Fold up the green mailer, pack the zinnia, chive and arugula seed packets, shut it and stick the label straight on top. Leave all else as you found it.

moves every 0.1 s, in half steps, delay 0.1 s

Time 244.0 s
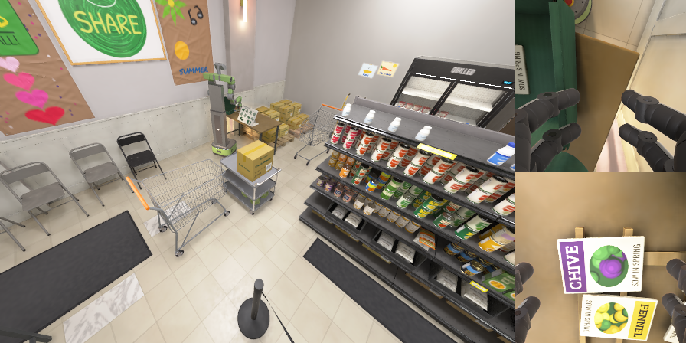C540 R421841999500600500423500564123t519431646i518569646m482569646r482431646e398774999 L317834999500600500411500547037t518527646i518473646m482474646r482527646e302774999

R498520500t500502501i500498501m500498501r500502501
R498544500t500503500i500497500m500497500r500503500
R498556498500498500500t500505501i500494501m500494501r500506501
R498550500t500501500i500499500m500499500r500502500
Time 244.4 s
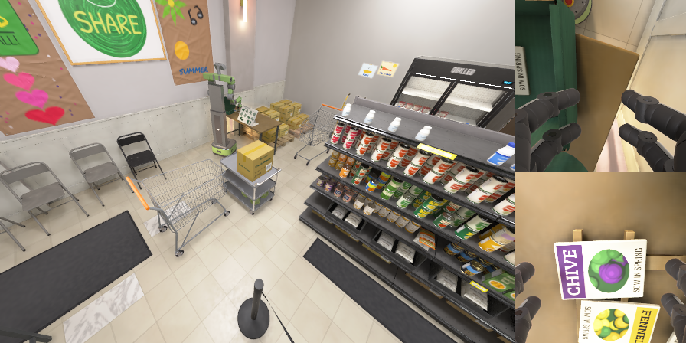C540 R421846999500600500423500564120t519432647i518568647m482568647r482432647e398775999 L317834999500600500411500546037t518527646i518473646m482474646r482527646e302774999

R498530498t500502501i500497501m500496501r500504501
Rt500506501i500491502m500491502r500509502
R500500496t500500499i500501500m500501500r500499500
Rt500500499i500501499m500501499r500500499
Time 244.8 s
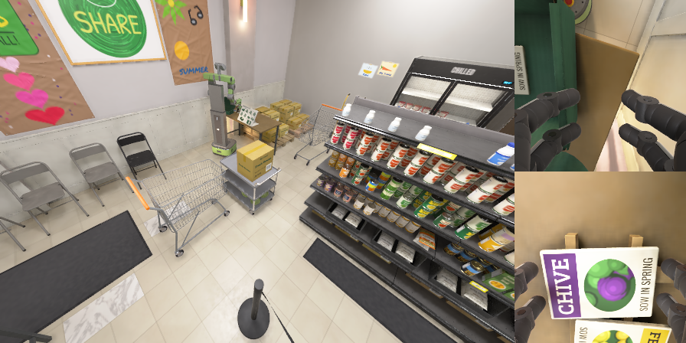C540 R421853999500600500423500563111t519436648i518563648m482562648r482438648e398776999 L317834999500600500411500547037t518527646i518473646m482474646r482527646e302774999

Rt500504499i500498498m500497498r500501498
Rt500504500i500492499m500492499r500507499
Rt500505500i500497500m500496500r500504500
Rt500499500r500501500
